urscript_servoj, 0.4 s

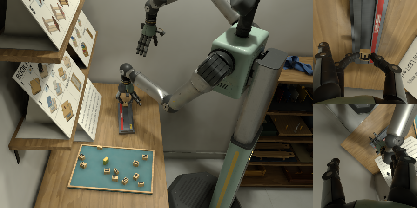R joints 128 3 -118 85 -68 40 79, 546 0 425, 0 0 -100, 0 100 0, 126, tips 0 -75 145, 23 74 147, 0 74 147, -23 74 147. L joints 28 -6 -12 72 7 -99 -134, 611 117 77, 0 -1 -100, 77 63 -1, 23, tips 0 22 144, 23 -89 140, 0 -19 146, -23 -89 140. Torso joints 839. Base. Camera -262 1307 1205, 38 -70 -61, -84 -54 9
servoj([2.2404, 0.0598, -2.0673, 1.4770, -1.1928, 0.7038, 1.3838]) # right
rq_move(0) # right
set_thumb([0.000, -0.075, 0.145]) # right
set_index([0.023, 0.074, 0.147]) # right
set_middle([0.000, 0.074, 0.147]) # right
set_ring([-0.023, 0.074, 0.147]) # right
servoj([0.4804, -0.1007, -0.2159, 1.2501, 0.1278, -1.7355, -2.3429]) # left
rq_move(209) # left
set_thumb([0.000, 0.022, 0.144]) # left
set_index([0.023, -0.089, 0.140]) # left
set_middle([0.000, -0.019, 0.146]) # left
set_ring([-0.023, -0.089, 0.140]) # left
set_torso([0.839])
set_base([0.000, 0.000, 0.0000])

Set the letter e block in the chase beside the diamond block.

servoj([0.4814, -0.1022, -0.2123, 1.2292, 0.1247, -1.7160, -2.3425]) # left
rq_move(240) # left
set_thumb([0.000, 0.010, 0.140]) # left
set_index([0.023, -0.090, 0.139]) # left
set_middle([0.000, -0.003, 0.140]) # left
set_base([0.000, 0.000, 0.0001])
